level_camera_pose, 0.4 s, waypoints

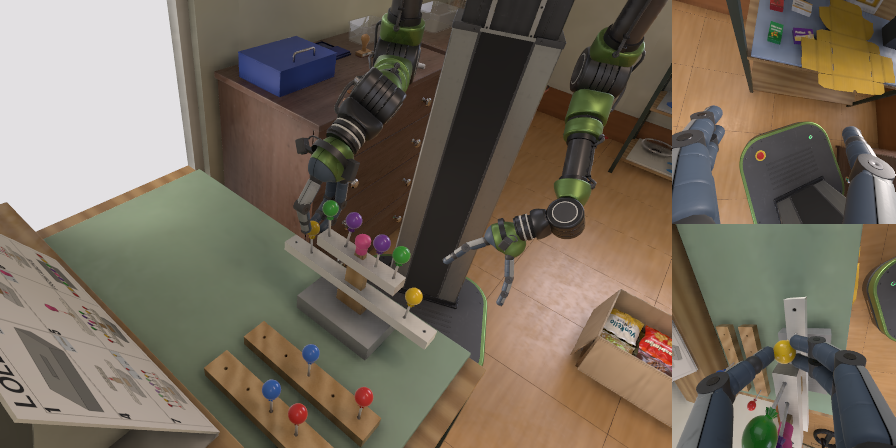R 14 510 594, -19 94 -27, 62 33 71, 16, tips 0 -18 145, 12 15 146, -12 15 146. L 403 750 721, -45 83 -32, -76 -16 63, 126, tips 0 75 145, 12 -74 147, -12 -74 147. Base. Camera 1455, 7 65 76, 99 -10 0
R503628398481594473562533571016t500500500i500500500m500500500 L601687430455583468424484563126t500500500i500500500m500500500 B500500500

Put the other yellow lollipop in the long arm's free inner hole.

R503628398481594473562533571031t500491500i500511500m500511500
